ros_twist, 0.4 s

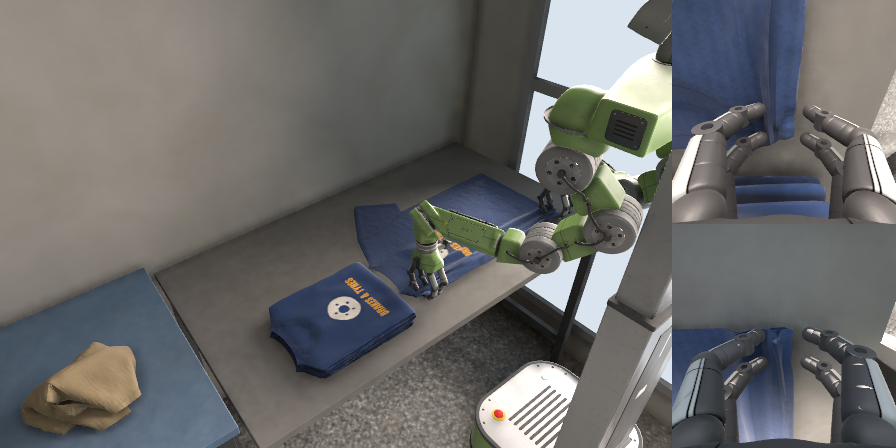R 354 -298 27, -8 -1 -100, -100 0 8, 39, tips 18 -28 147, 18 28 147, -18 27 147, -18 -28 147. L 353 310 26, -9 0 -100, -100 0 9, 39, tips 18 28 147, 18 -28 147, -18 -28 147, -18 28 147. Base. Camera -410 1105 1106, 67 -43 -60, -58 -81 -6

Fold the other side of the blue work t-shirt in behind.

right_twist: {linear: {x: 0.003, y: 0.001, z: 0.030}, angular: {x: 0.01, y: -0.01, z: 0.00}}
right_gripper: {position: 0.040}
right_thumb: {thumb_x: 0.000, thumb_y: 0.000, thumb_z: 0.000}
right_index: {index_x: 0.000, index_y: 0.000, index_z: 0.000}
right_middle: {middle_x: 0.000, middle_y: 0.000, middle_z: 0.000}
right_ring: {ring_x: 0.000, ring_y: 0.000, ring_z: 0.000}
left_twist: {linear: {x: 0.003, y: -0.002, z: 0.030}, angular: {x: 0.00, y: -0.01, z: 0.00}}
left_gripper: {position: 0.040}
left_thumb: {thumb_x: 0.000, thumb_y: 0.000, thumb_z: 0.000}
left_index: {index_x: 0.000, index_y: 0.000, index_z: 0.000}
left_middle: {middle_x: 0.000, middle_y: 0.000, middle_z: 0.000}
left_ring: {ring_x: 0.000, ring_y: 0.000, ring_z: 0.000}
cmd_vel: {linear: {x: 0.000, y: 0.000}, angular: {z: 0.000}}
